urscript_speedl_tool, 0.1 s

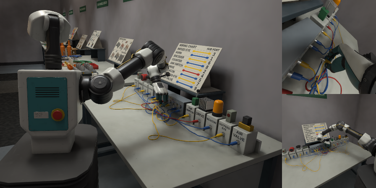R 145 449 1267, 0 100 0, 44 0 -90, 9, tips 14 34 124, 23 58 126, 6 58 125, -10 42 56, -22 42 51. Base. Camera 522, 1 29 96, 100 -3 0

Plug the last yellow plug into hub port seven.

speedl(in_tool([0.000, 0.000, 0.000, 0.00, 0.00, 0.00]), a=5)
rq_move(255)
set_thumb([0.000, 0.000, 0.000])
set_index([0.000, 0.000, 0.000])
set_middle([0.000, 0.000, 0.000])
set_ring([0.000, 0.000, 0.000])
set_little([0.000, 0.000, 0.000])
set_base([0.009, -0.003, 0.03])
